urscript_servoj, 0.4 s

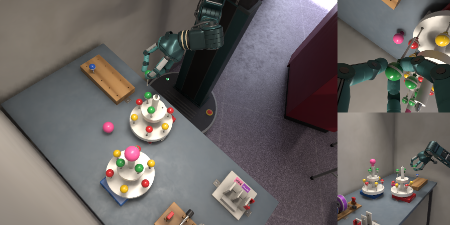R joints -30 -2 125 -67 -105 -74, 450 20 222, 65 -18 -74, 8 98 -17, 21, tips 0 -18 152, 17 10 153, -16 9 152. Torso joints 772. Camera 872 328 913, -45 -20 -87, -64 75 15
servoj([-0.5282, -0.0289, 2.1862, -1.1719, -1.8304, -1.2847])
rq_move(219)
set_thumb([0.000, -0.018, 0.152])
set_index([0.017, 0.010, 0.153])
set_middle([-0.016, 0.009, 0.152])
set_torso([0.772])

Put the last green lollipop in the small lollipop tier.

servoj([-0.6971, 0.1176, 2.1039, -1.2036, -1.8852, -1.3396])
rq_move(244)
set_thumb([0.000, -0.011, 0.148])
set_index([0.004, 0.002, 0.146])
set_middle([-0.004, 0.002, 0.146])
